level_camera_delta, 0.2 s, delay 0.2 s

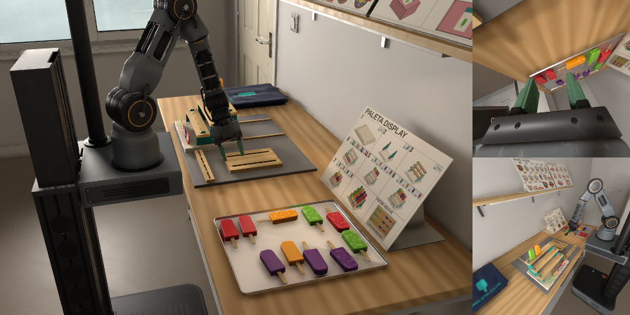R -18 635 1275, 28 83 -48, 96 -24 15, 48. Base. Camera 775, -1 45 89, 100 1 0

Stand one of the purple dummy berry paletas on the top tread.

R531523371510506533500 B500500500
